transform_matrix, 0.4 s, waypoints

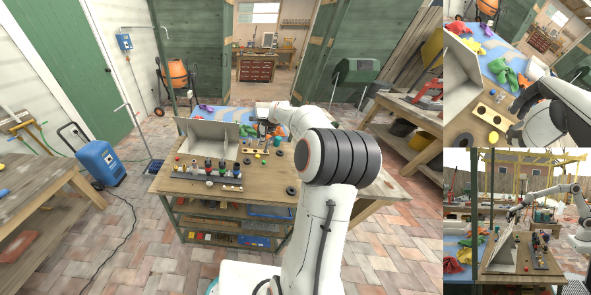R 778 8 175, 4 1 -100, 100 -2 4, 32, tips 21 40 177, 34 94 178, 9 93 178, -14 57 94, -30 55 85. Base. Head 6 40. Camera 27 166 712, 76 9 -64, 11 -99 0
matrix: 0.015 0.999 0.036 0.778 1.000 -0.016 0.013 0.008 0.014 0.036 -0.999 0.175; gripper: 0.032; thumb: 0.021 0.040 0.177; index: 0.034 0.094 0.178; middle: 0.009 0.093 0.178; ring: -0.014 0.057 0.094; little: -0.030 0.055 0.085
base: 0.000 0.000 0.000
head: 0.113 0.692

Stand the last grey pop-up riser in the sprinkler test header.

matrix: 0.023 0.999 0.043 0.831 1.000 -0.023 0.004 -0.052 0.005 0.043 -0.999 0.145; thumb: 0.021 0.041 0.176; middle: 0.009 0.093 0.177; ring: -0.014 0.058 0.093
